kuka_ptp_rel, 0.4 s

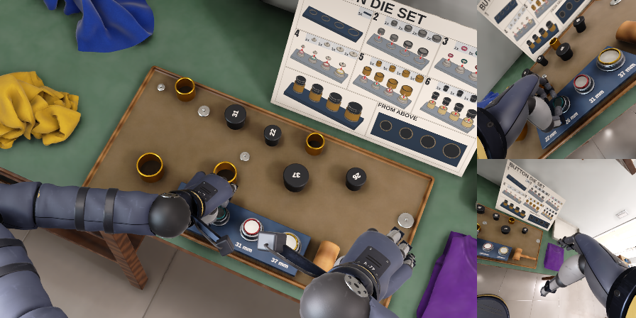R joints 128 19 -80 103 -87 100 -96, 433 5 396, 0 0 -100, 100 0 0, 96, tips 15 -12 123, 21 106 124, 4 106 125, -13 107 122, -28 104 102. L joints 49 74 -62 129 41 -69 65, 465 296 40, 0 0 -100, -100 -9 0, 11, tips 18 -28 107, 18 -64 108, 7 -45 65, -10 -41 58, -22 -41 52. Torso joints 620. Camera 147 -38 1321, 31 27 -91, 65 -76 0

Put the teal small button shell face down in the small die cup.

L: PTP_REL {A1 -0.27, A2 -0.05, A3 -0.13, A4 -0.16, A5 -0.34, A6 0.27, A7 0.10}
L: GRIP(0.0)
